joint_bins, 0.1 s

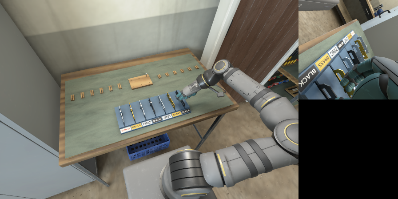R joints 106 65 87 107 -23 71 -109, 371 -160 68, 27 7 -96, -1 100 7, 19, tips 13 23 104, 20 55 105, 6 55 105. Torso joints 508. Base. Camera 10 134 623, 58 -20 -79, -32 -95 0

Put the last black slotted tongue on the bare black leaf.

126 129 125 128 127 126 127 39 128 130 128 128 126 128 128 126 128 128 128 128 128
